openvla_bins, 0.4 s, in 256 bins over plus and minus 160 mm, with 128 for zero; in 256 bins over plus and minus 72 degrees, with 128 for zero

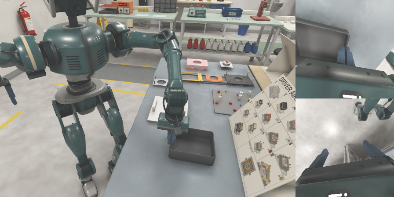R -504 33 607, -1 83 56, 67 -41 62, 110. L 93 170 745, -2 83 56, -98 -13 17, 4. Base. Camera 604, 1 -83 -56

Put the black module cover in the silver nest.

128 128 128 128 128 128 255 130 85 125 128 108 114 0 128 128 128
